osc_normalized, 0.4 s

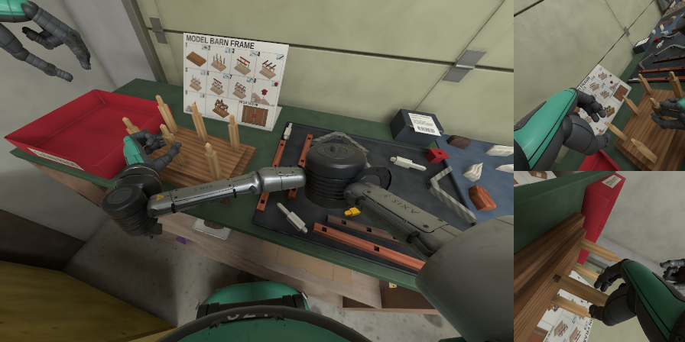R 478 185 138, 88 -41 -25, 42 91 2, 30, tips 12 26 125, 21 70 126, 5 72 126, -10 40 66, -21 39 59. L 534 319 301, 18 -30 -94, -48 81 -34, 27, tips 15 -26 125, 24 -68 125, 6 -68 126, -10 -40 66, -21 -39 60. Base. Camera 138 -7 442, 62 -6 -78, -8 -100 1

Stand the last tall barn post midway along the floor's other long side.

[0.021, 0.008, 0.188, -0.020, 0.019, -0.014, 0.38, 0.011, 0.016, 0.000, 0.005, -0.018, 0.003, 0.004, -0.032, 0.003, 0.000, 0.000, 0.000, 0.000, 0.000, 0.000, 0.000, 0.000, 0.000, 0.000, 0.000, 0.000, 0.44, 0.000, 0.000, 0.000, 0.000, 0.000, 0.000, 0.000, 0.000, 0.000, 0.000, 0.000, 0.000, 0.000, 0.000, 0.000, 0.000, 0.000, 0.000]
